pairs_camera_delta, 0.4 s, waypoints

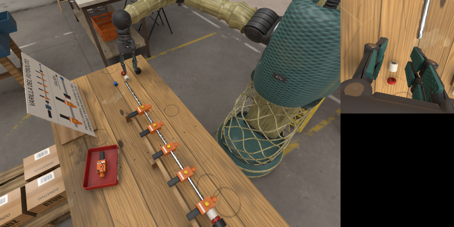R -221 -251 964, 0 77 64, -92 25 -30, 44. Base. Camera 734, -4 -61 -79

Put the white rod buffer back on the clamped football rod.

position x=-52 y=-21 z=+57 rotation rx=+11.5 ry=-3.3 rz=-6.5 | base forward=+0 left=+0 turn_left=+0.0
